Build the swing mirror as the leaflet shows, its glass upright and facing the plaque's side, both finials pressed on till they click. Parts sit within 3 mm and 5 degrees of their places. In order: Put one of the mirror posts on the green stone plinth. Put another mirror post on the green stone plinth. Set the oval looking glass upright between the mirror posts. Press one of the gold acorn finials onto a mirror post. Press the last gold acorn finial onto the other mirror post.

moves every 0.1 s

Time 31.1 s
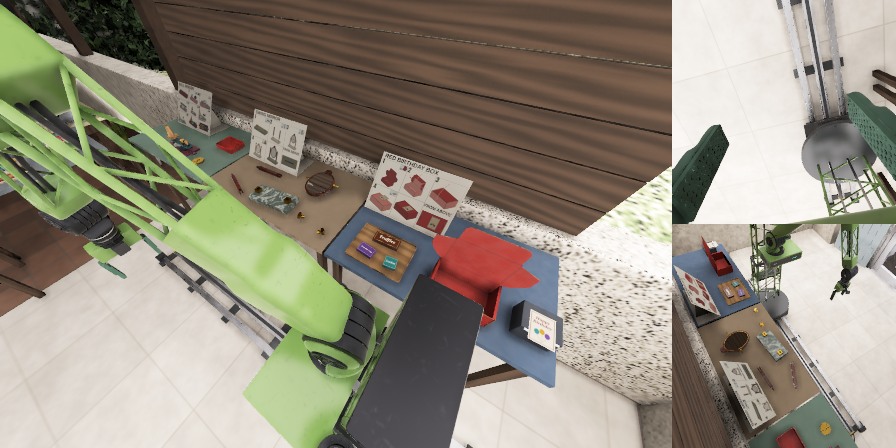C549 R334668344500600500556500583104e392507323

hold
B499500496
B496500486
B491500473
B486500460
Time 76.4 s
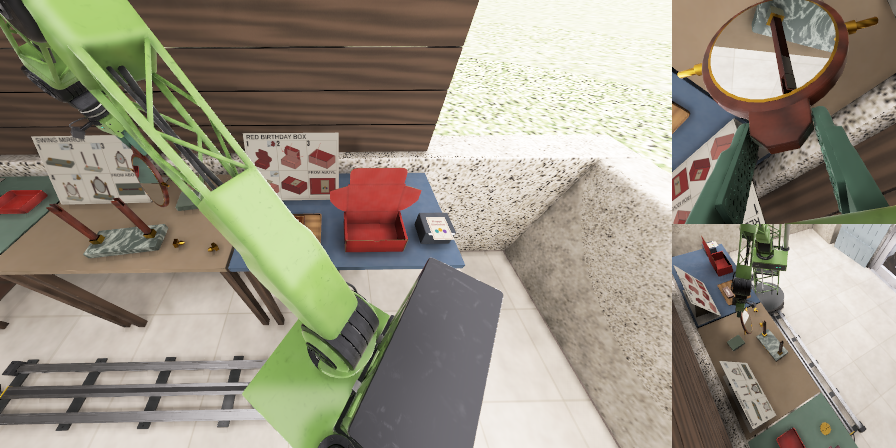C549 R330611421511598518414500551045e410503348

R498487501500524500500
R497488499500524500500
R496489498500525500500
R495490497499525500500
R494490496499524500500
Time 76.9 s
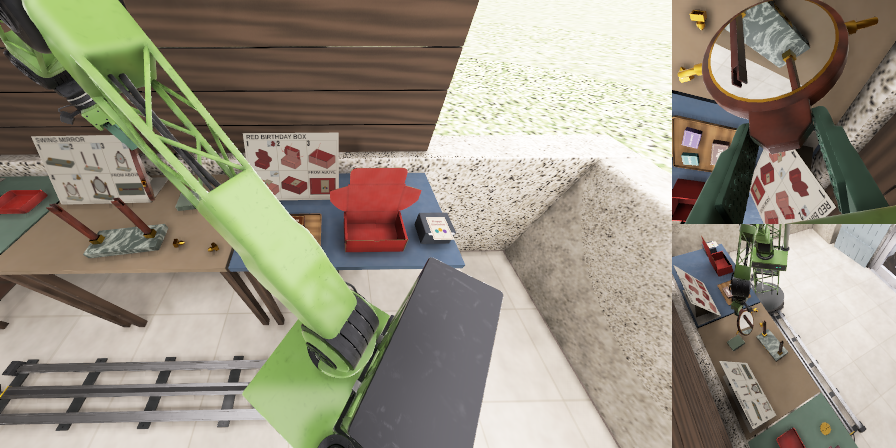C549 R328605421518598511447501585045e407507351

R494491495500524500500
R493492494500525500500
R492493493500525500500
R491494492500524500500
R490493490500524501500
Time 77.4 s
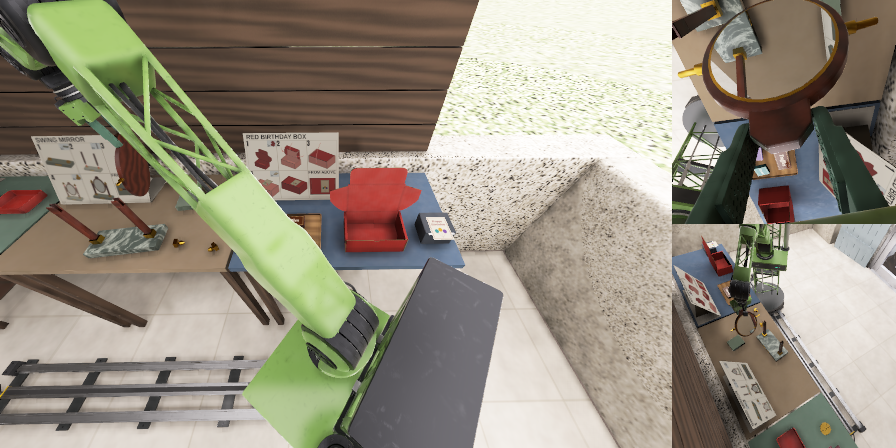C550 R325601418522598502487501599045e403511352

R490494489500525501500
R489496488500525500500
R488497487500524500500
R487497486500524500500
R487497485500525500500
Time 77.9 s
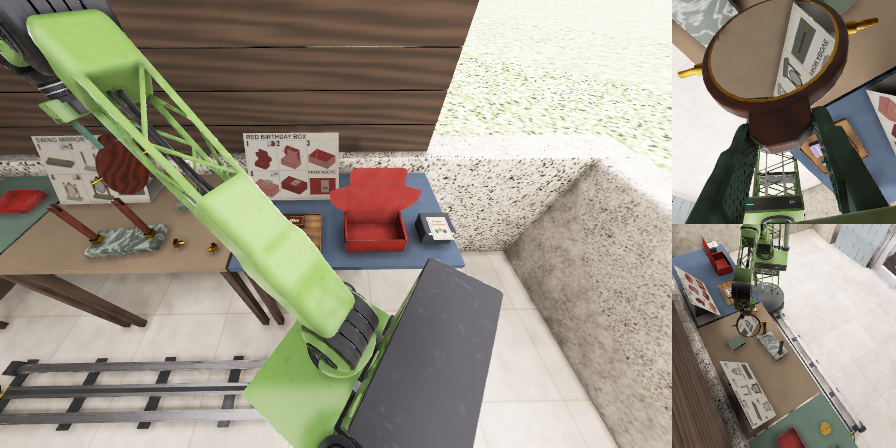C549 R319599411521598493533500594045e399514352

R485498485500525501500
R484499483500525501500
R484500481500525500500
R482503479500524500500
R481504478500524501500
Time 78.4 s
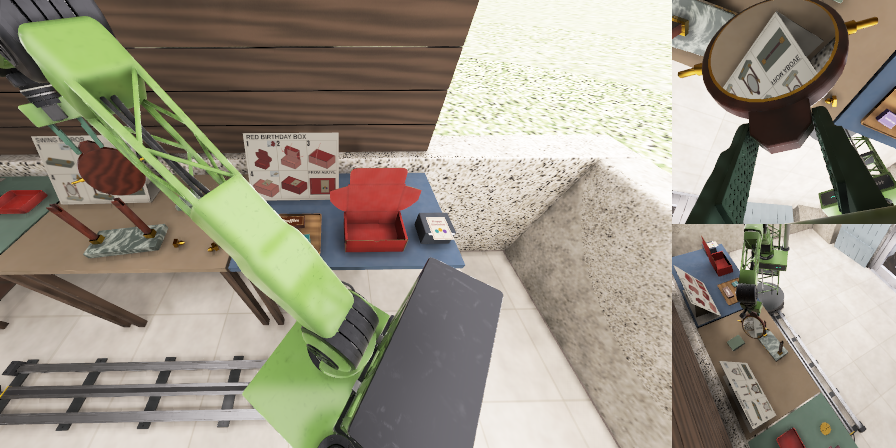C549 R309599401515598483576500565045e396515350

R480504476500525501500
R479506474500525500500
R477510471500524500500
R478512471500522500500
R483509478500517500500
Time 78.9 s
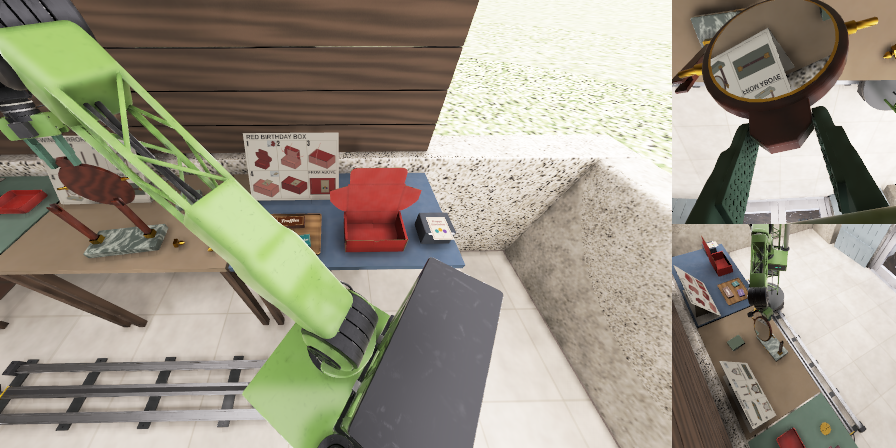C549 R297604386506598479597499524045e392516345

R489506486500510500500
R495503493500505500500
hold
hold
hold
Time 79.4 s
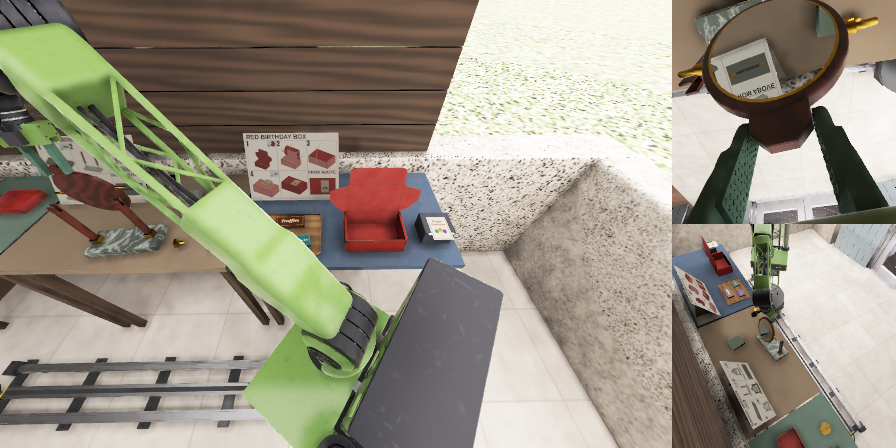C549 R294606382504597478599499514045e391516343

R500499501501500501500
hold
R499498499
R495499496
R491500492
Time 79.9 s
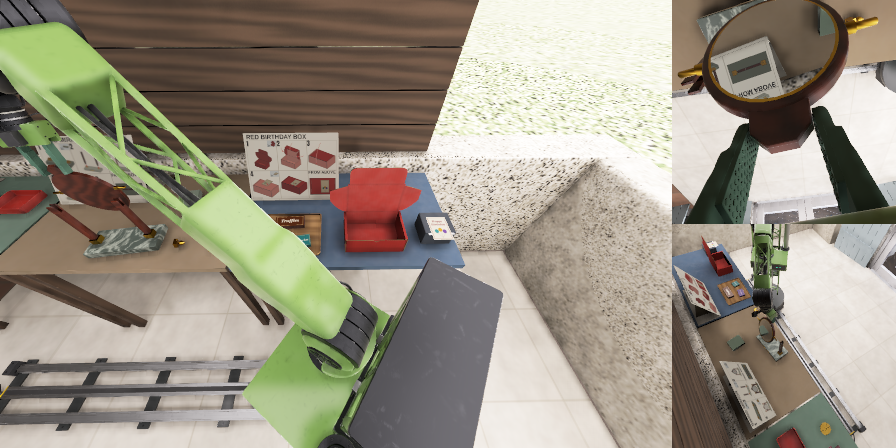C549 R293606381503598478599500514045e390516342

R488502489501499500500
R488504487
R491506486
R495506489
R498504493
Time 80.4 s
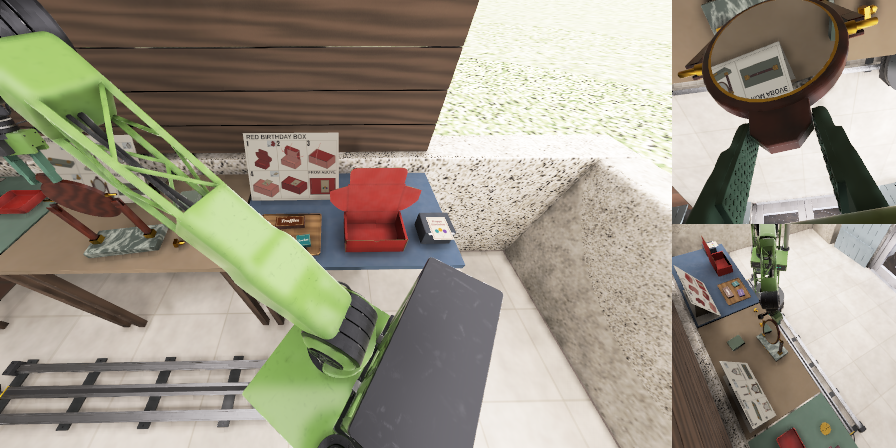C549 R288609375503598479599500515045e387518339

R500502496
hold
R500499500
hold
hold
hold
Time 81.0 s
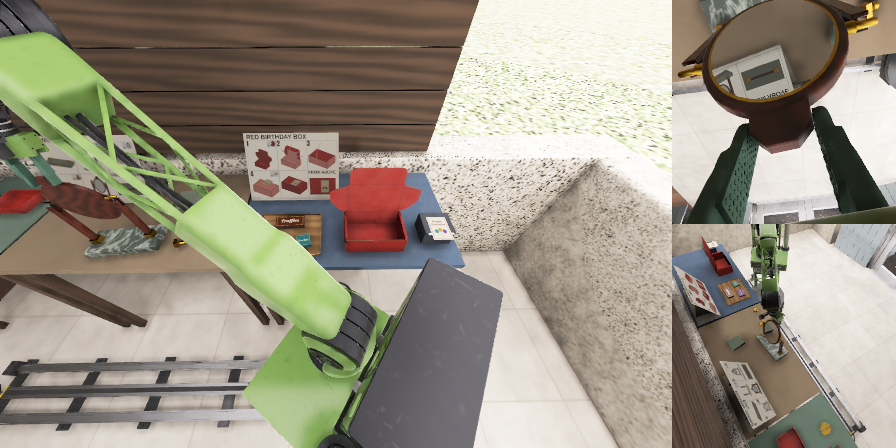C549 R288610374503598479599500515045e387518339

R500500499
R500502499
R500503499
R500504500
R500504500
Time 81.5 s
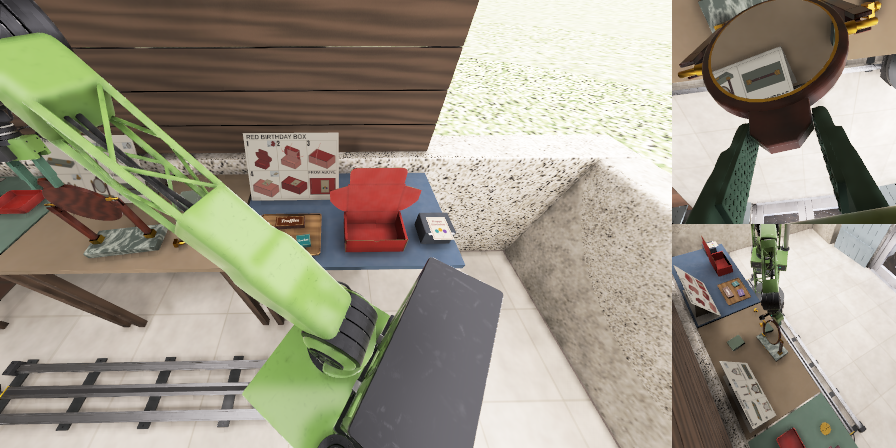C549 R288612373503598479599500515045e386518339

R500504500
R500504500
R500505500
R500505500
R500504500
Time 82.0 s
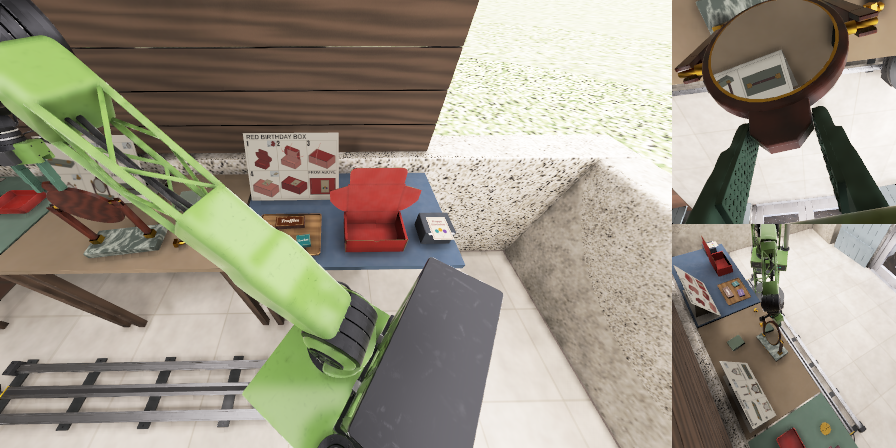C549 R288615373503598479599500515045e386519339

R500504500
R500504500
R500504500
R501504500
R501504500
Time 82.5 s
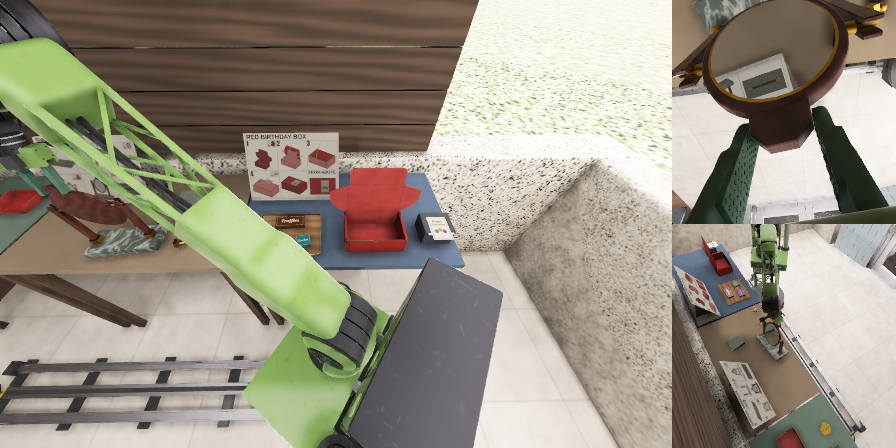C549 R288618373503598479599500515045e385520339

R500504500
R500505500
R500505500
R500504500
R500505500
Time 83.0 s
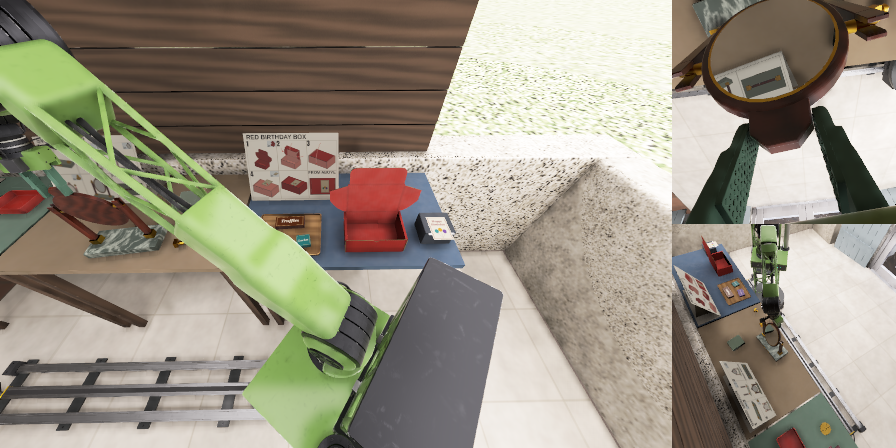C549 R288620373503598480599500515045e384520339

R500499500500500500500
hold
hold
hold
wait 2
R499496510486500498500
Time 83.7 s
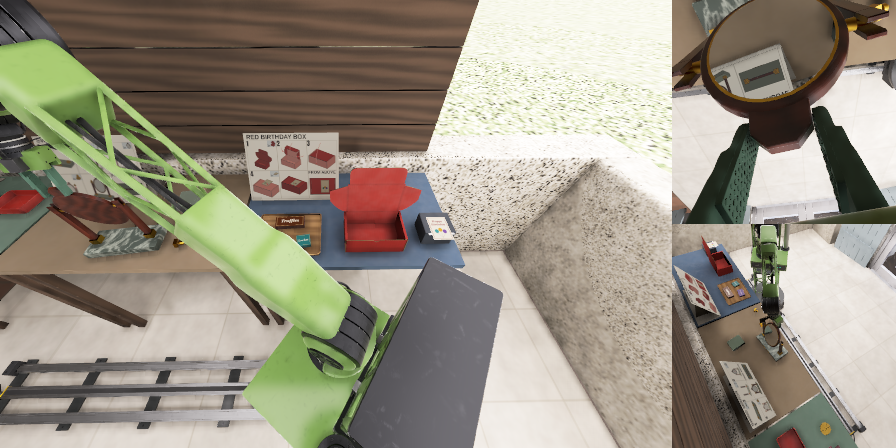C549 R288620373503598479599500515045e385520339

R497493519473500496500
R497497520478500497500
R500498505491500499520
R500500498
R500500502500500500500
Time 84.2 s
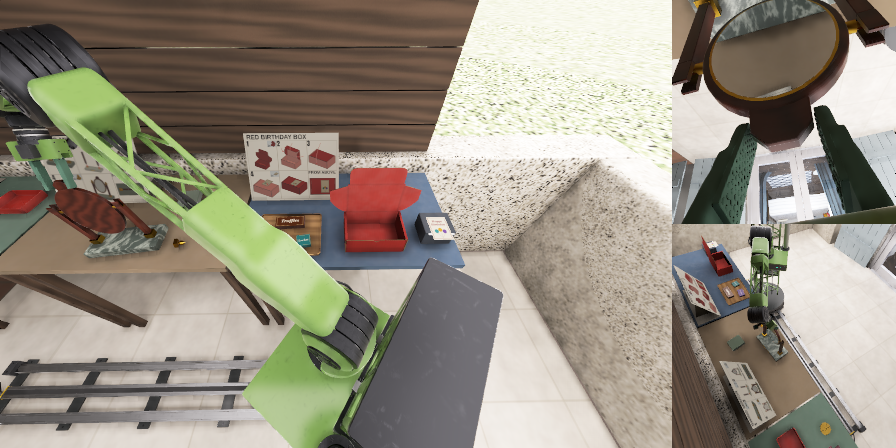C549 R287618378507588453599500515049e380533353

hold
hold
hold
hold
hold
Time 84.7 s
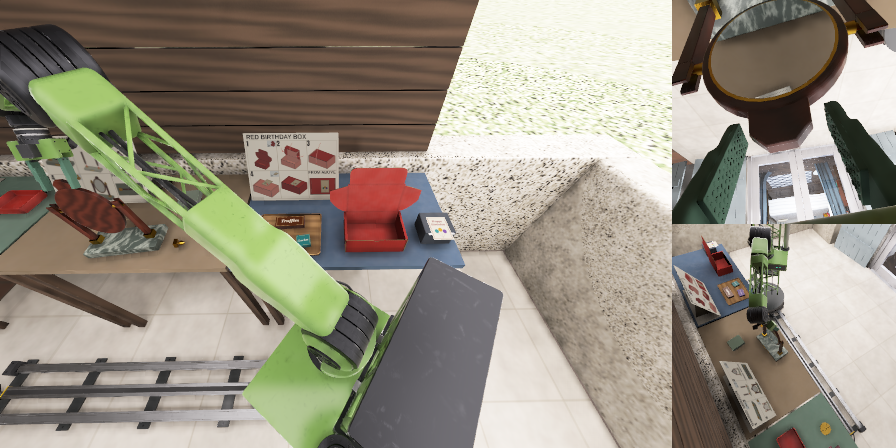C549 R287618379507588453599500515066e380533353

hold
R500495500
R500489501
R499481503
R499474505
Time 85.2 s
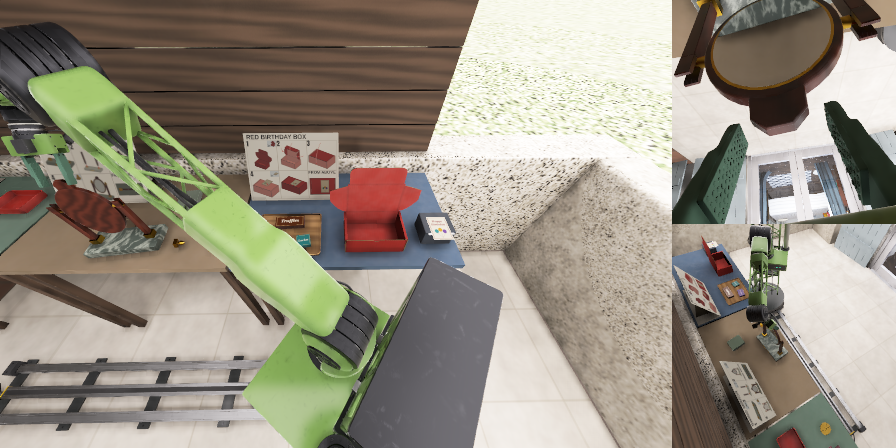C549 R287613380507588454599500515066e381532353

R500467506497501504500
R502464505494503508480
R511472502488507513500
R519484497483511516500
R526497498481514514500
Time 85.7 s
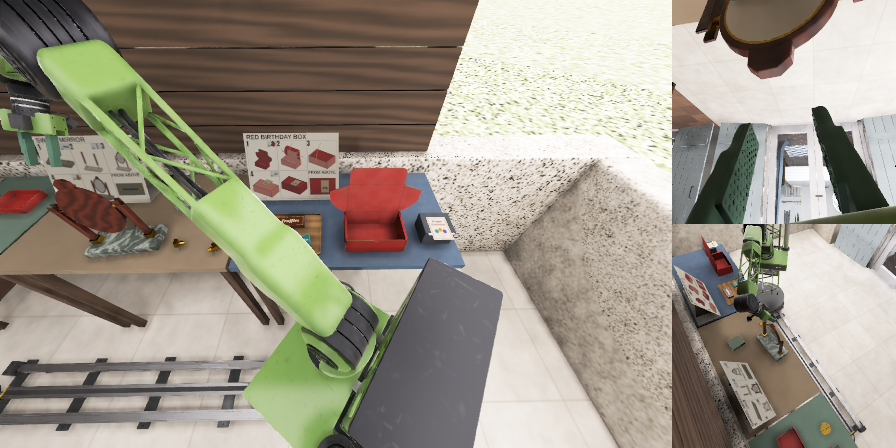C549 R291598381486579440598519503046e393521356

R527509498481516511500
R527518497483517509500
R529522497484518507500
R530528498485520504500
R530534500487521502500
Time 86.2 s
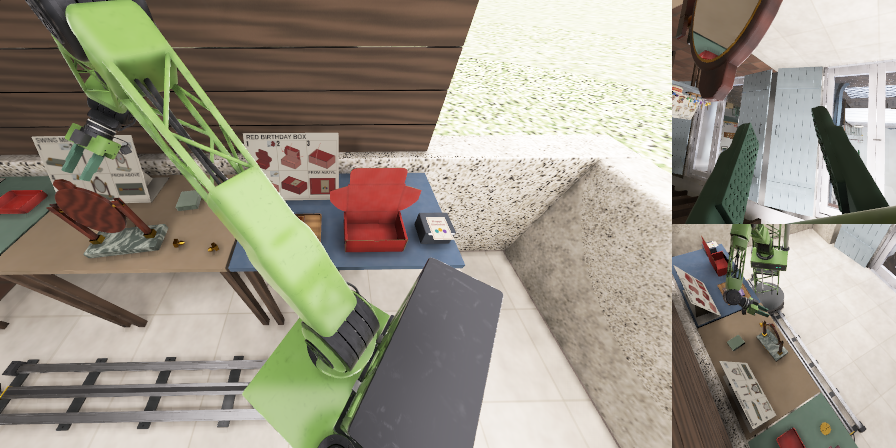C549 R306608379453553430588529463046e410511361

R530537499489521501500
R529539500490522499500
R528542500491521497500
R527543500493520495500
R525546501495519494500
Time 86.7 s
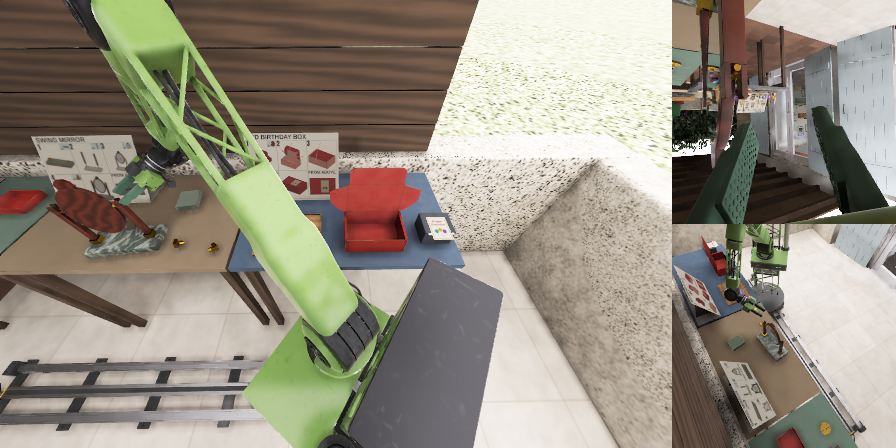C549 R322630379428543446566517427046e416509366

R524547501496518493500
R523549501497518491500
R522550500497517490500
R520551499498515490500
R517553500499514489500
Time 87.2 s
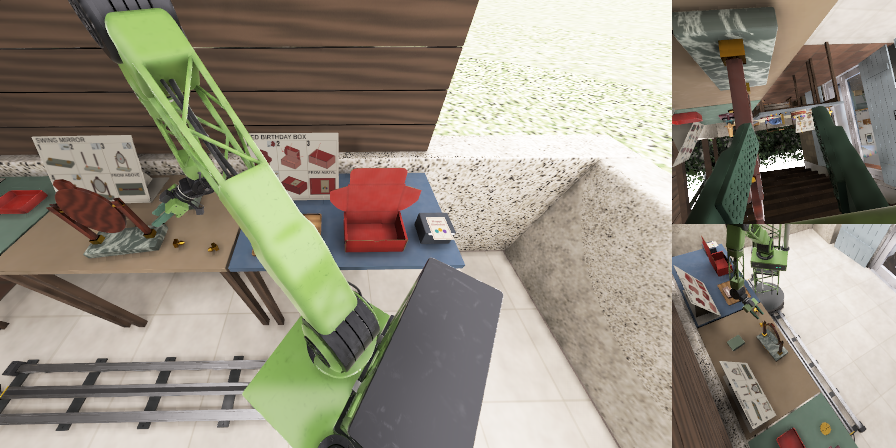C549 R334657379421552468540504408046e413516372

R512552498500512489500
R507549499501510490500
R502537499502507492500
R499522498501504495500
R498510499
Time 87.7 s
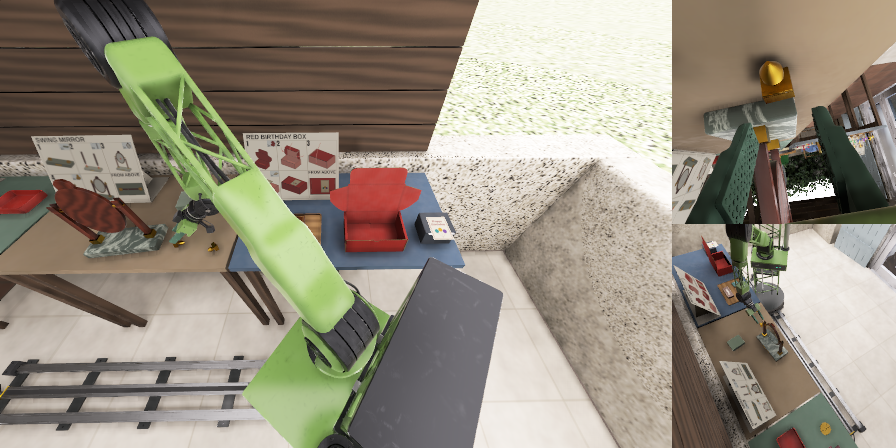C549 R338679379425563481525500403046e403526375

R499503501501501499500
hold
hold
hold
R500500500
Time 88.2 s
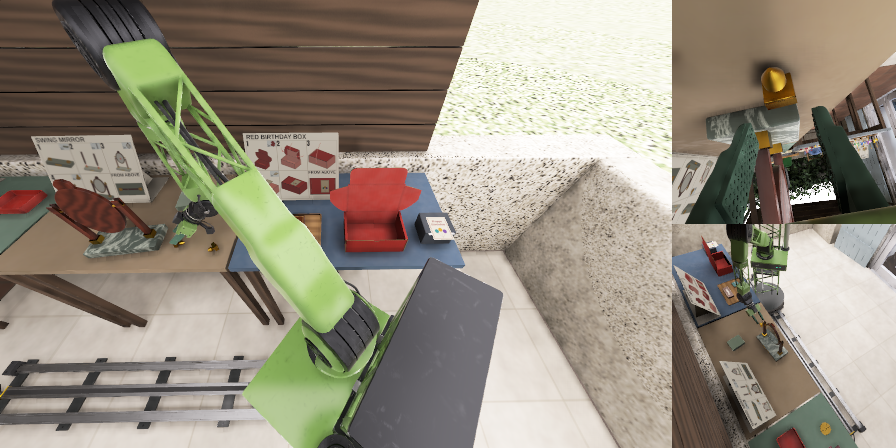C549 R337680379426564482523500403046e402526374

R499502500500499500500
R498506500
R497510499500499500500
R495514498500499500500
R493516498500498500500
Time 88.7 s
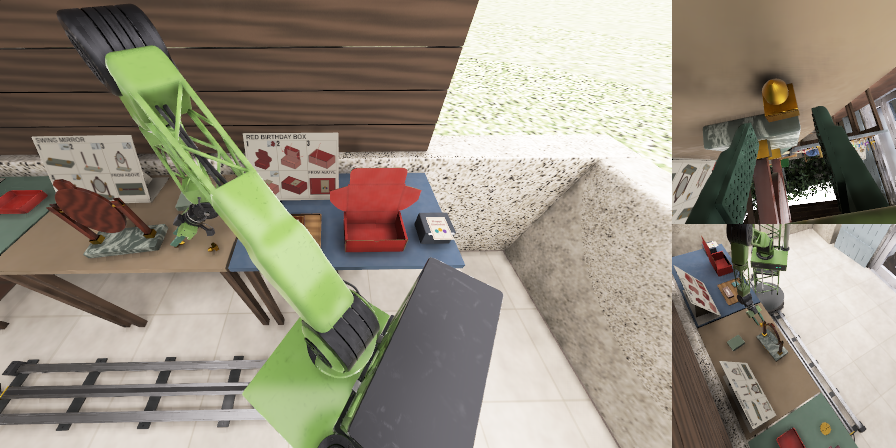C549 R336684379426564481525500403046e399530376

R493515497
R494512498500499500500
R496508499
R498503499
R500501499
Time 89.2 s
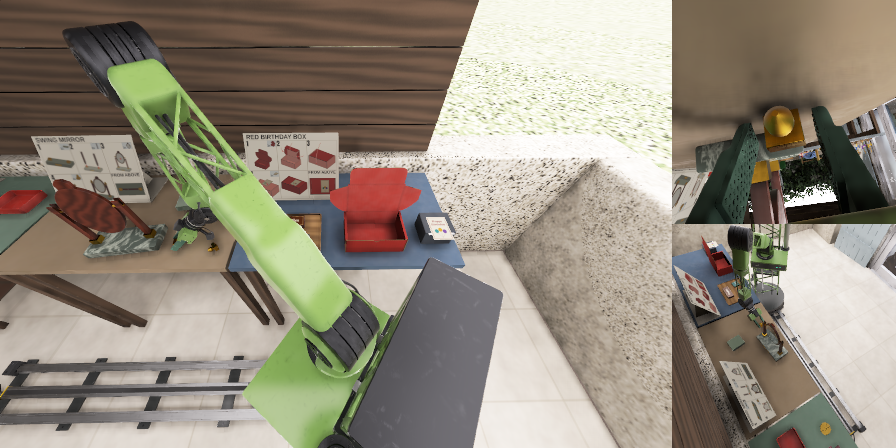C549 R333690378426564479527500404046e395535377

hold
hold
hold
R500500500500500500460
R500500500500500500460
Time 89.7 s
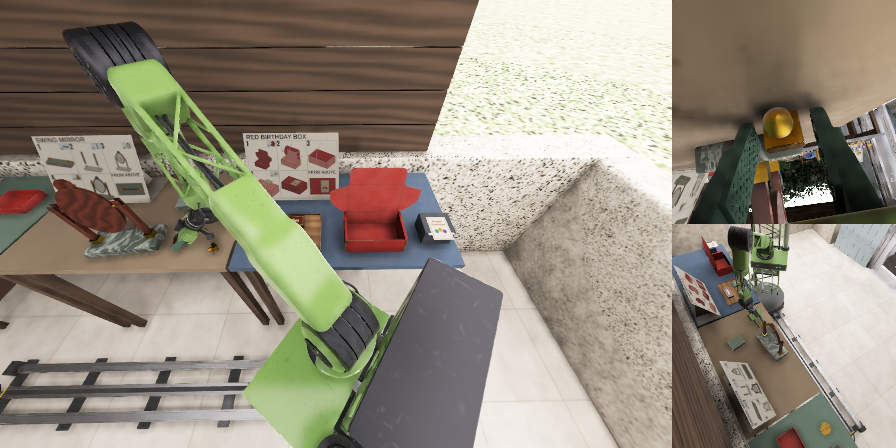C549 R333690378426564479527500404037e395535377

R500500500500500500460
R500500500500500500469
hold
hold
hold
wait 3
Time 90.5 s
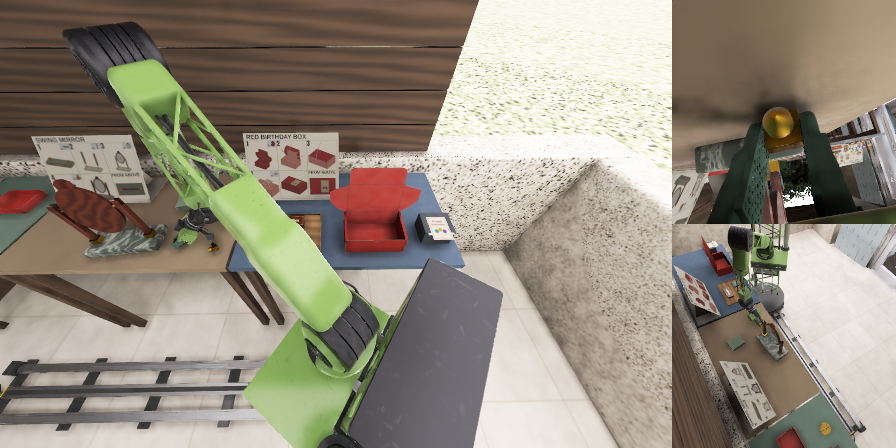C549 R333690378426564479527500404026e395535377

R500495500
R500488500500499500500
R500478500503497500500
R499469500507495501500
R496463496515488503500
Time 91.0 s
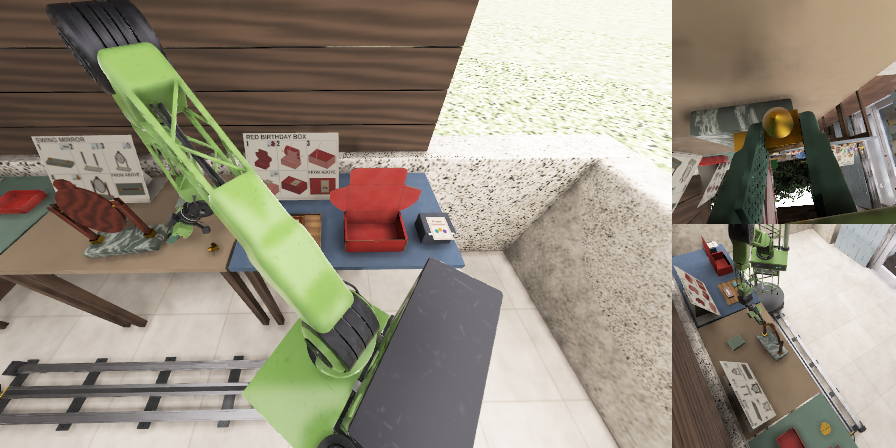C549 R333679377427565480533508406026e399527373

R492461494522481504500
R489463492526478504500
R489466491526477504500
R487469490526477504500
R486470491525477504500
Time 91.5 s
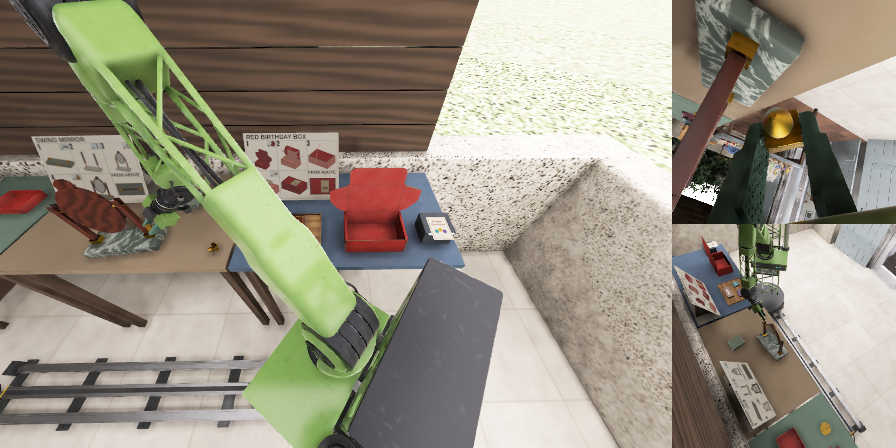C549 R327660373430569482564550443026e406511358

R486471490525477503500
R486473490525477503500
R486474490524476503500
R485475491524476503500
R486477491524476503500
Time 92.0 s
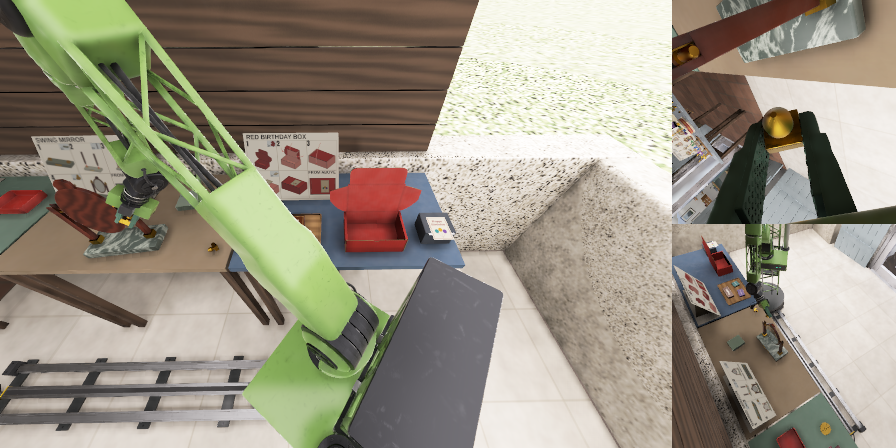C549 R319645367434573484574568504026e411501345

R485478491524476503500
R486479492523475502500
R486479493523475502500
R486481494523475502500
R486483495523475502500
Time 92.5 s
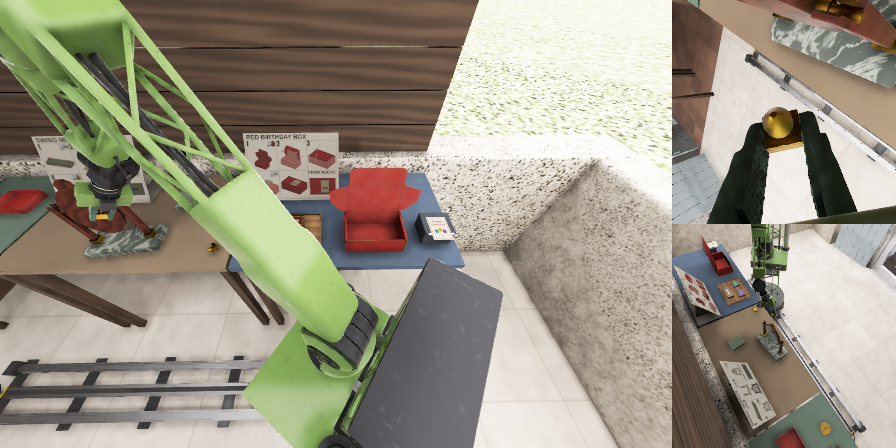C549 R311634363438577487554554565026e413496336

R487484497523474502500
R488485499522474502500
R489489501522474501500
R490492504522474501500
R492496509521474501500
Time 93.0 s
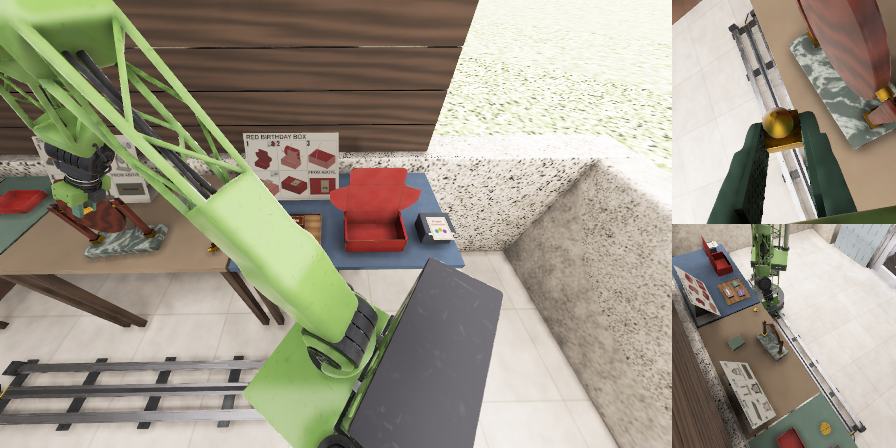C549 R305628364441580490510519598026e413494332

R495501513519476501500
R498504513514482500500
R500505511509489500500
R501503507504494500500
hold
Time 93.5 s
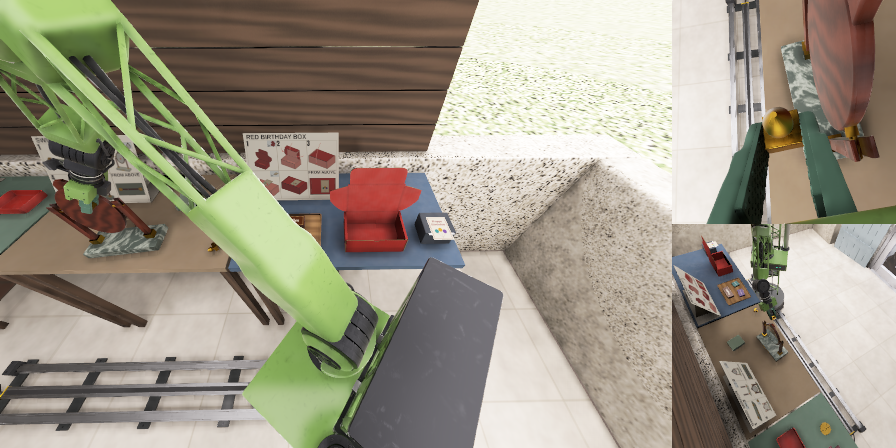C549 R304630370444582491485500599026e411496335

hold
hold
R501500506
R503500513
R504501522
R505502526500501501500
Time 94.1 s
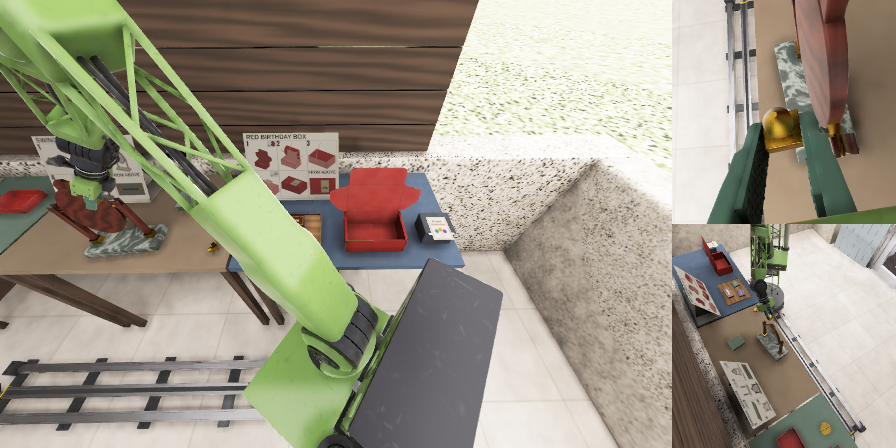C549 R305630375444582491485500599026e412497338

R505505526
R505506523
R503507515501500500500
R501506507
R500503502
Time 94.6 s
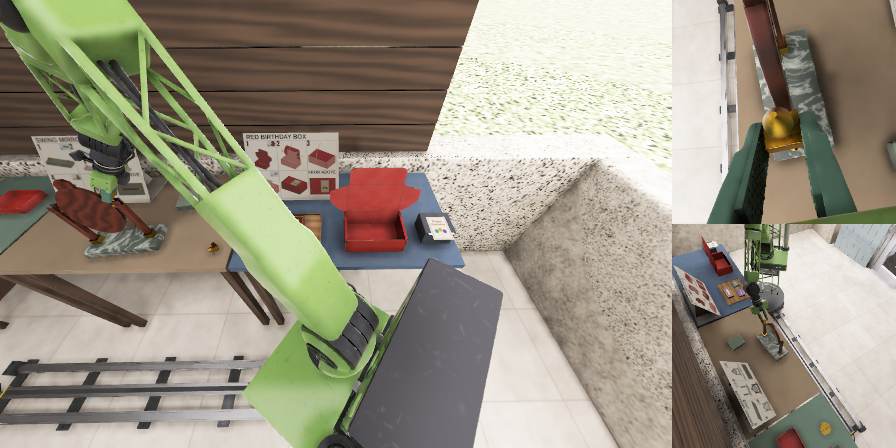C549 R307633385443582492486500599026e412500344

hold
R501500500
hold
hold
R500502500
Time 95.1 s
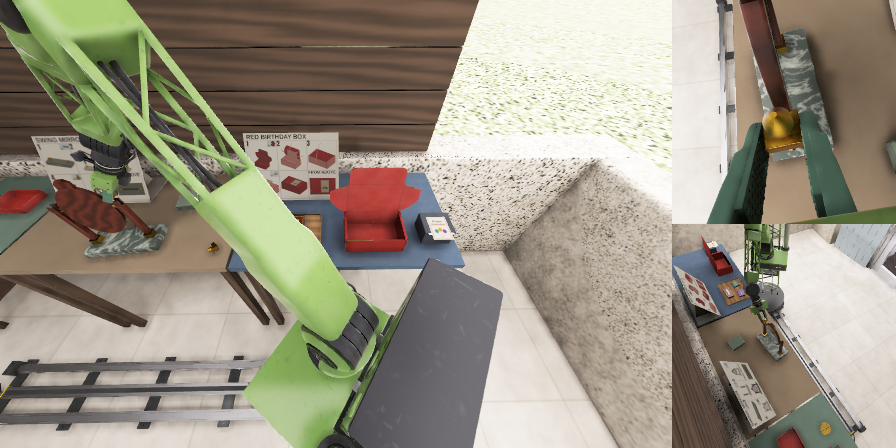C549 R307634385443582492486499599026e412500344

R500505500
R500505500
R501503500
R502502500
R503501500
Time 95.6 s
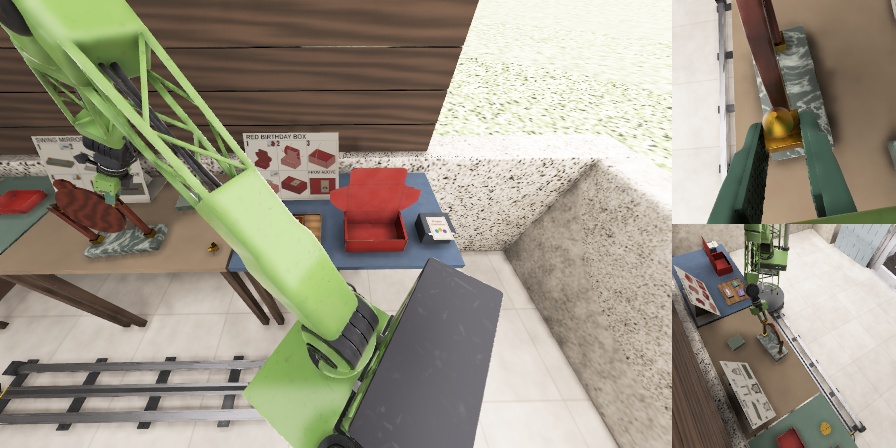C549 R308636385443582492486499599026e411501345

R503500500499500501500
R503499501499500503500
R501500500499500506500
R500500499498500509500
R499500500498500511500
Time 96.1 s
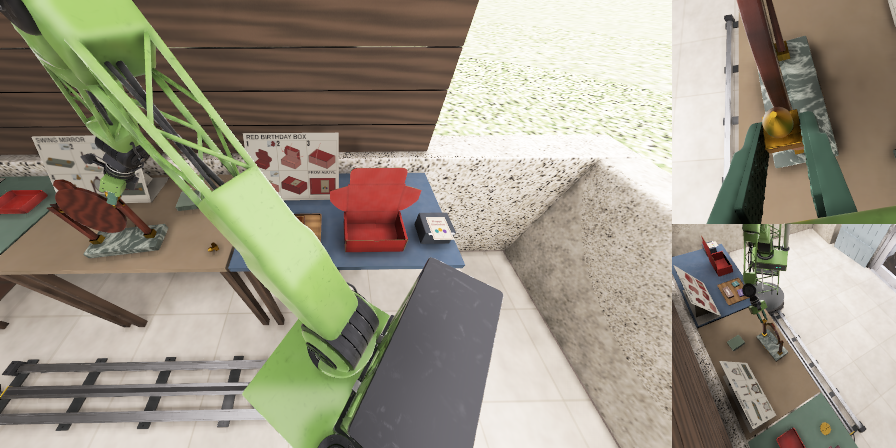C549 R309636385435575490486500599026e412501347

R499501500498500513500
R498501500498500514500
R497502501499500511500
R498503500
R499504499
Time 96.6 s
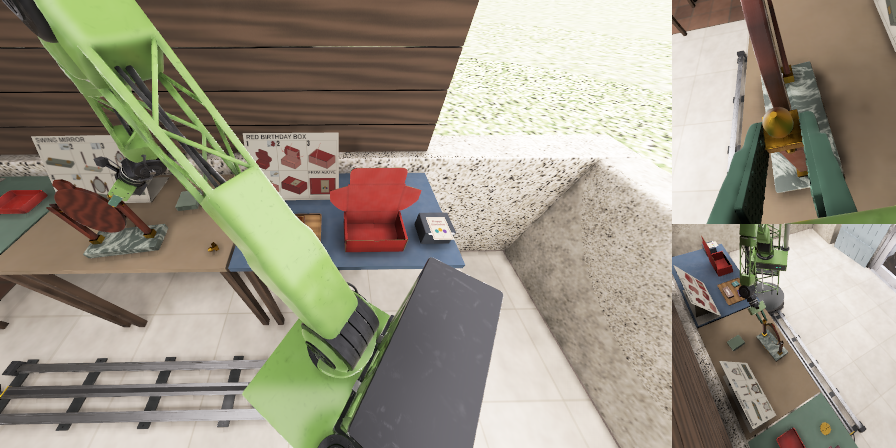C549 R308637385423563489486500599026e411504351

R499504500
R500504500
R500505500
hold
R500500500500500500500
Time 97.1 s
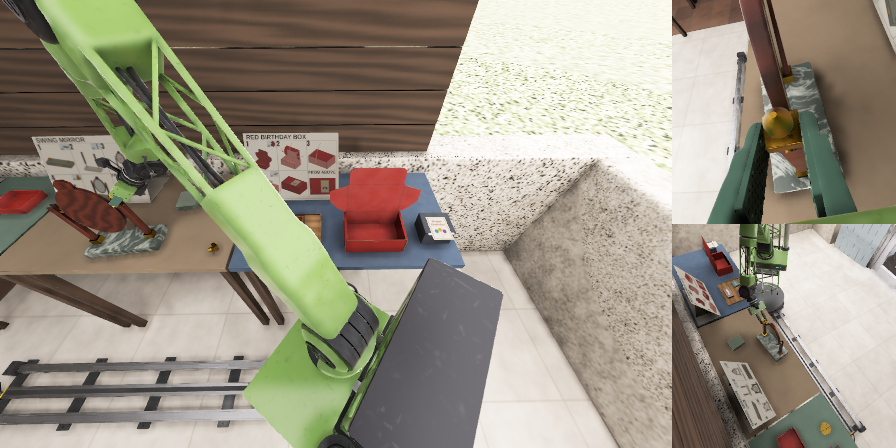C549 R308637385422562489486499599026e411504352

hold
hold
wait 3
R499501500499500500520
hold
hold
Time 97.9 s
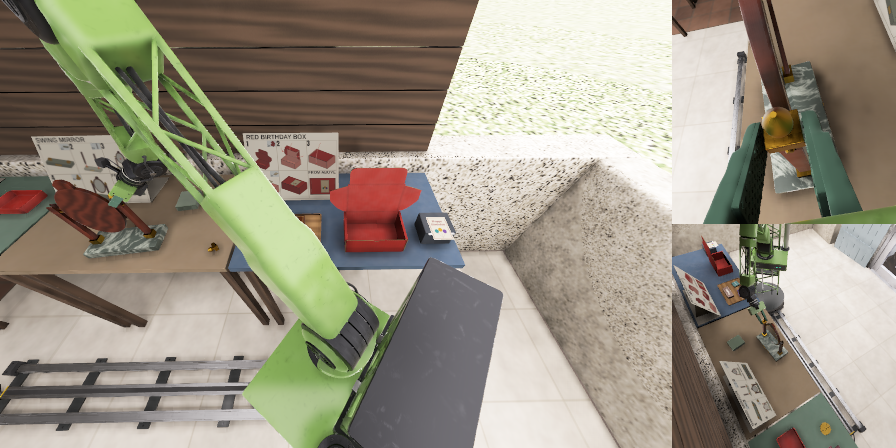C549 R307637385423562489486500599035e411504351

hold
hold
hold
R503496500
R507492501
R512486502
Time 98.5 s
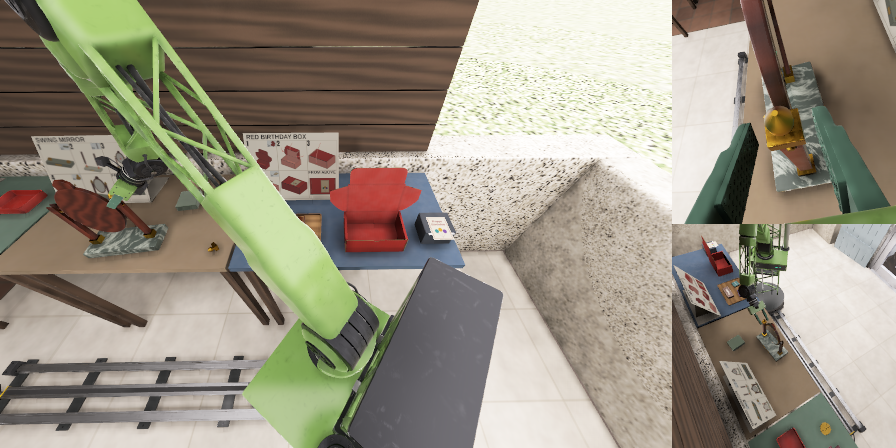C549 R309636385422562489486500599046e412503351

R517482502
R521477502
R523473504
R525468508
R528465512
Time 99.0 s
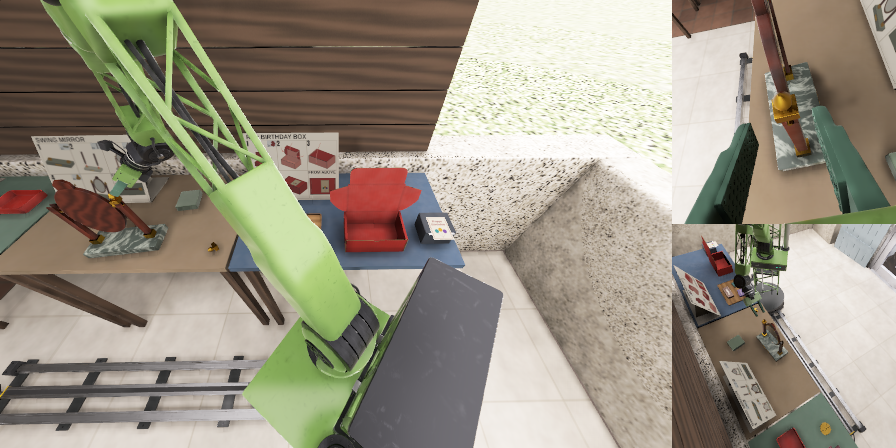C549 R320622388422562489486500599046e426493347

R529465517
R527467522
R524472527500501499500
R521477530500503499500
R514484526500503499500
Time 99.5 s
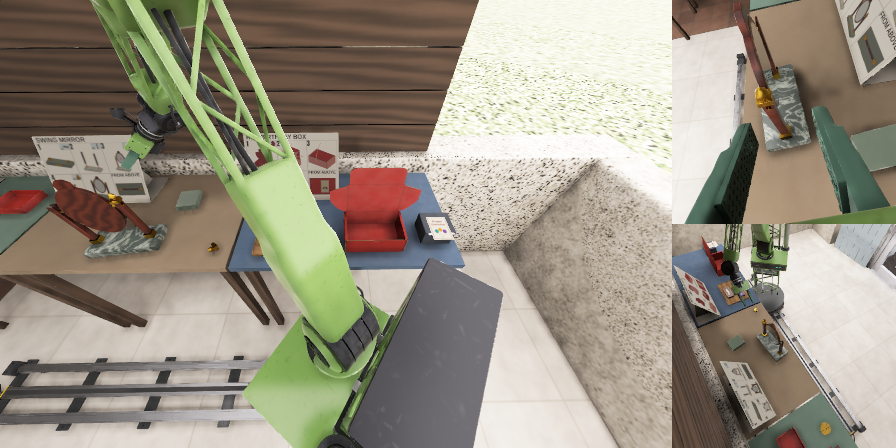C549 R333606399423563490487500599046e441485346

R508492517500503499500
R503498508
R501499502
hold
hold
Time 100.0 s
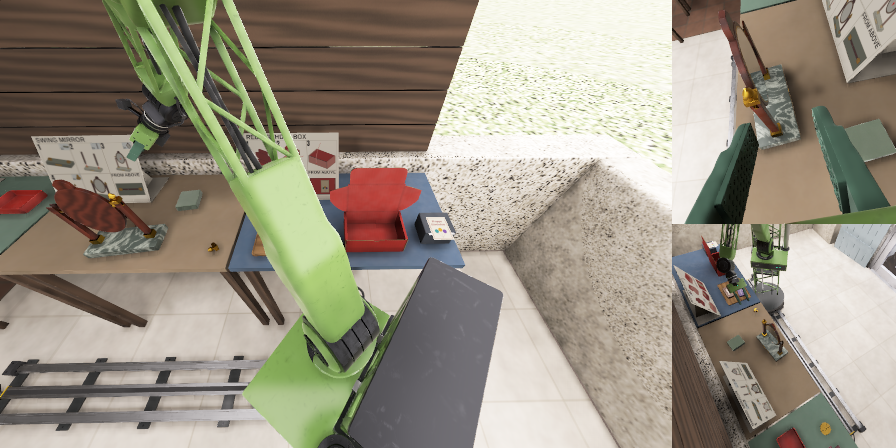C549 R337603405423563493491500600046e443485347

hold
B502502498
B505504495
B510507491
B514510487
B518513483
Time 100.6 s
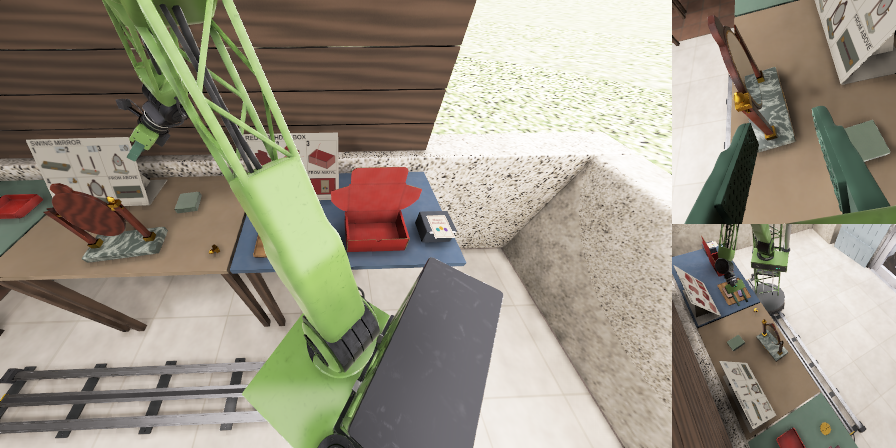C549 R337603405423563493491500600046e443485347

B521515480
B525519477
B528522474
B531525470
B534529467
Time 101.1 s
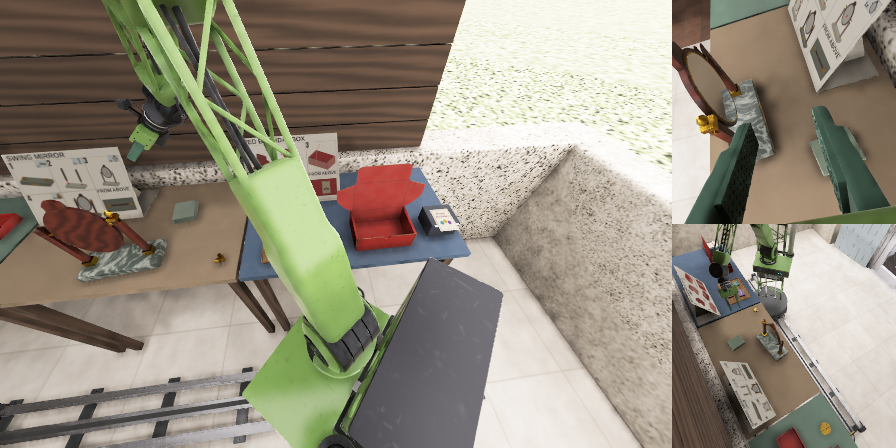C549 R337603405423563493491500600046e443485347

B537533465
B539537463
B540540460
B541543457
B542547455
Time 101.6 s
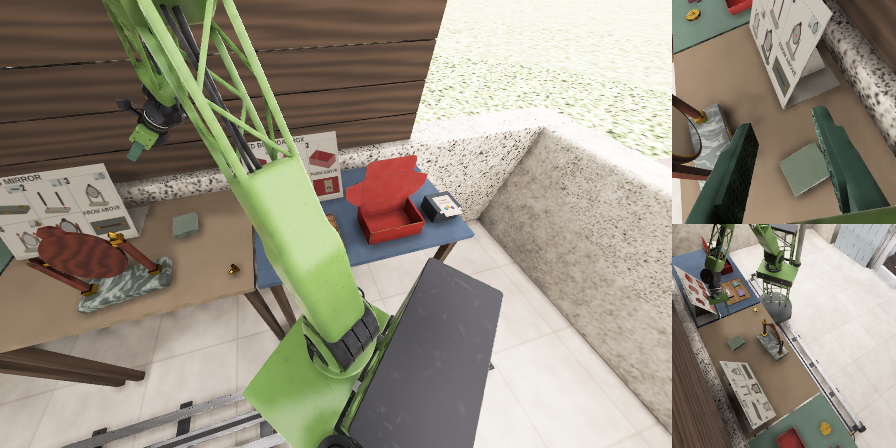C549 R337603405423563493491500600046e443485347

B543551454
B542555453
B541558452
B540560451
B538562451
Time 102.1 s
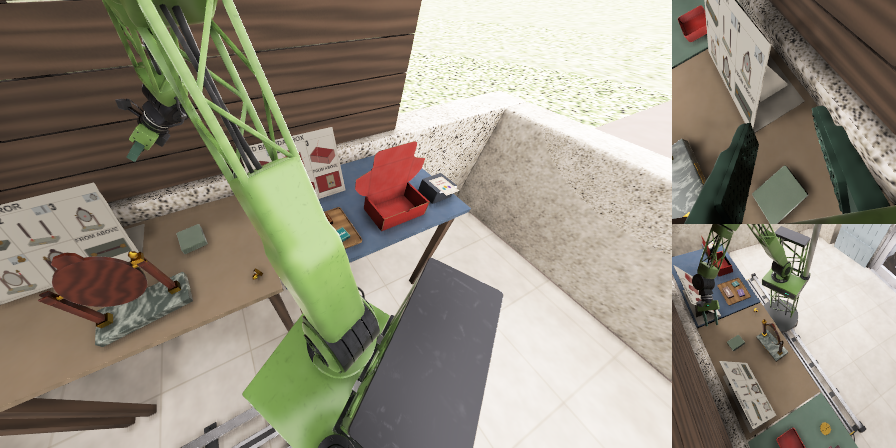C549 R337603405423563492491500600046e443485347

B536563450
B533565450
B530566451
B528566452
B524565452
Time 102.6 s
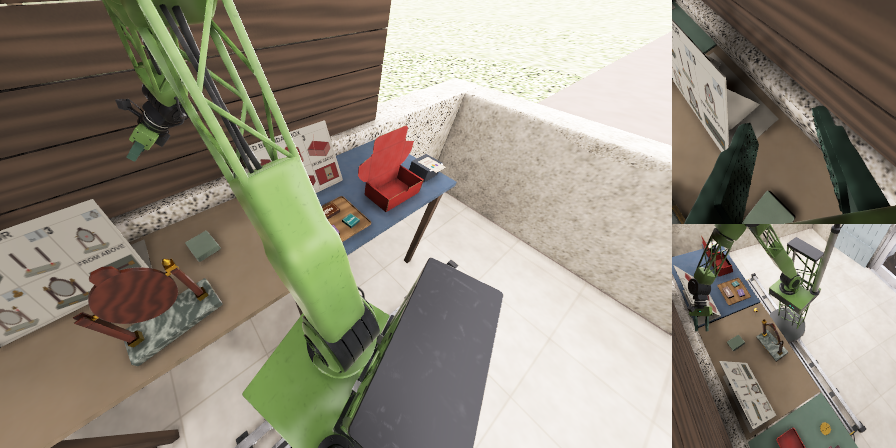C549 R337603405423563493490500600046e441485346

B521564453
B519562455
B515560457
B512557459
B510554460
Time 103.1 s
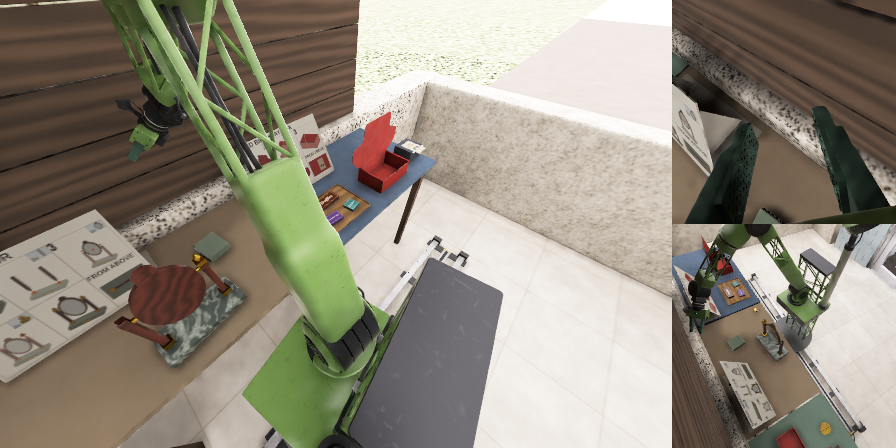C549 R337603405423563492490500600046e442485346

B508550463
B506547466
B503543469
B502538471
B502533475
